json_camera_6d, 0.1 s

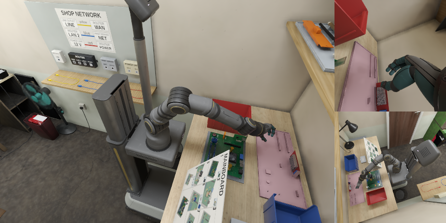R 498 127 847, 49 72 50, 75 -63 18, 27, tips 12 20 105, 20 59 105, 5 60 105. Base. Camera 839, -3 -72 -69
{"arm": {"position": [0.498, 0.127, 0.847], "rotation": [-0.442, -0.290, 0.849, 0.753, -0.634, 0.176], "gripper": 0.027, "thumb": [0.012, 0.020, 0.105], "index": [0.020, 0.059, 0.105], "middle": [0.005, 0.060, 0.105]}, "base": [0.000, 0.000, 0.000]}

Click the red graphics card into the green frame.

{"arm": {"position": [0.539, 0.140, 0.820], "rotation": [-0.303, -0.406, 0.862, 0.846, -0.530, 0.048], "gripper": 0.028, "thumb": [0.012, 0.019, 0.105], "index": [0.020, 0.060, 0.105], "middle": [0.005, 0.060, 0.105]}, "base": [0.000, 0.000, 0.000]}
